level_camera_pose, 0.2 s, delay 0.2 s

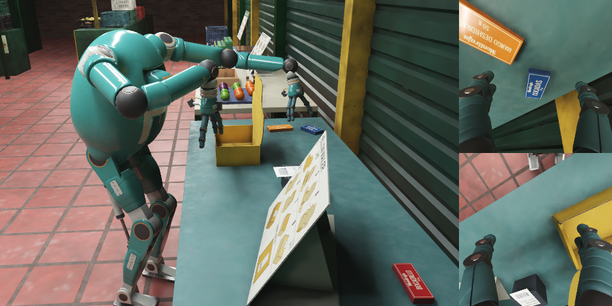R -73 490 1369, 1 100 1, 35 -1 94, 126, tips 0 -75 145, 12 74 147, -12 74 147. L 332 564 1864, 22 94 -26, 75 1 66, 126, tips 0 75 145, 12 -74 147, -12 -74 146. Base. Camera 1410, 0 37 93, 100 1 0
R482622592501600501535499594126t500500500i500500500m500500500 L583641716522594474575501566126t500500500i500500500m500500500 B500500500

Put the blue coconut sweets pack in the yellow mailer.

R482622592500600501535499594126 Li500501500m500501500 B506546439
